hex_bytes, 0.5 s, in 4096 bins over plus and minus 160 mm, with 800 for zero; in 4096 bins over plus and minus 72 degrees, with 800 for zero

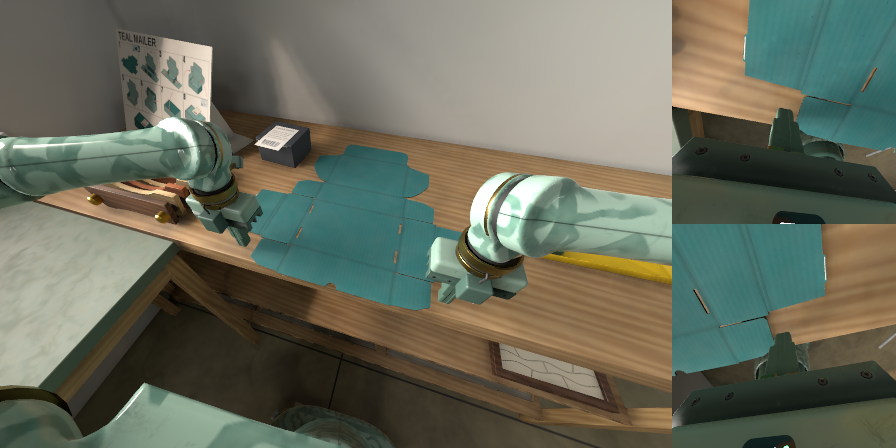R 191 378 154, 0 100 -1, 95 0 -30, 0. L -194 381 275, 1 100 -1, 96 -1 -29, 0. Base. Head 14 50. Camera 407, 0 77 64, 100 0 0

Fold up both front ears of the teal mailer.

8078058D5800800800FFB8097FD8CE800800800FFF800800800800800
